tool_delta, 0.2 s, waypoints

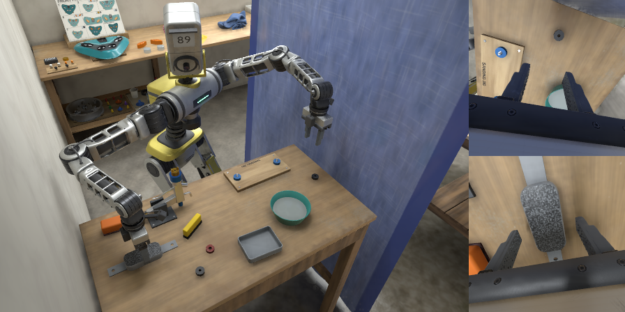R -297 922 638, 1 100 0, 50 0 -86, 82. L 312 771 1038, 0 100 0, 56 0 -83, 50. Base. Camera 1801, 0 64 77, 100 -1 0

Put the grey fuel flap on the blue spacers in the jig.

R498500506500500501501 L500500500500500500500 B500500500
